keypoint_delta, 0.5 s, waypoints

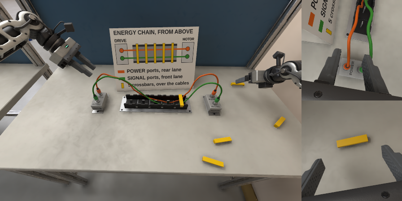R 491 419 476, 3 79 61, 100 0 -4, 93. L -248 311 424, 62 79 -2, -3 0 -100, 35. Base. Head 0 50. Camera 492, 0 77 64, 100 0 0

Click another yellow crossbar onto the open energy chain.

R502539530506501501494501499 L533539504499501504499501495 B500500500
